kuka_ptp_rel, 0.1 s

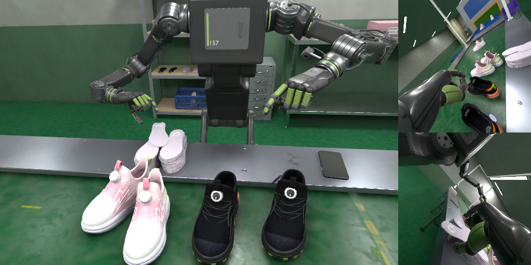R joints -33 38 29 106 122 -90 -104, 236 -293 99, 24 60 -76, -1 79 62, 46, tips 15 5 124, 15 88 125, 7 43 74, -10 40 66, -21 39 59. L joints 54 61 -54 108 93 -43 -21, 500 172 227, 20 -28 -94, -54 77 -34, 0, tips 33 -78 95, 29 -110 122, 5 -40 64, -10 -38 59, -22 -38 54. Torso joints 443. Camera 1147 40 513, -88 -13 -46, -13 99 -3

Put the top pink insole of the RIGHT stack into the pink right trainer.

R: PTP_REL {A1 0.70, A2 1.86, A3 -0.79, A4 2.49, A5 -2.50, A6 1.17, A7 2.07}
R: GRIP(45.4)
